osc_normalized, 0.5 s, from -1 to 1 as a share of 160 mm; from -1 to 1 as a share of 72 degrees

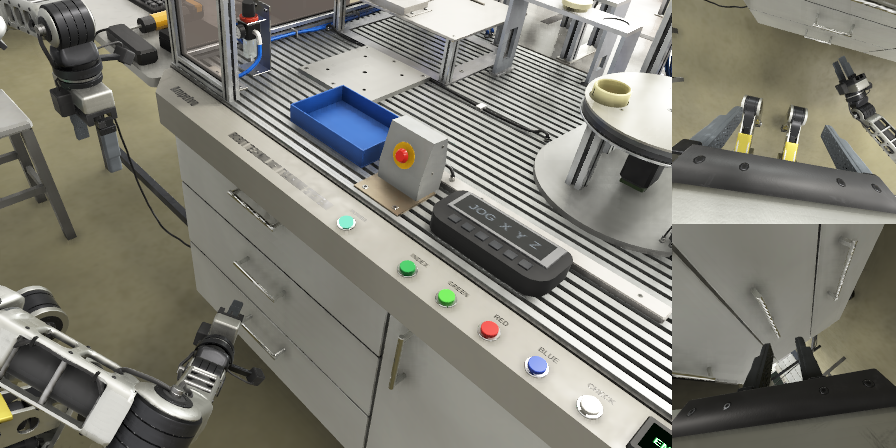R 461 -195 140, 70 63 -32, -41 -1 -91, 32. L 341 -9 480, 0 0 -100, 0 -100 0, 110. Camera 66 -857 1032, 54 54 -65, 74 -67 6

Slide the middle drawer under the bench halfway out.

[0.418, 0.090, -0.055, 0.000, 0.000, 0.000, 0.42, 0.000, 0.000, 0.000, 0.000, 0.000, 0.000, -1.00]
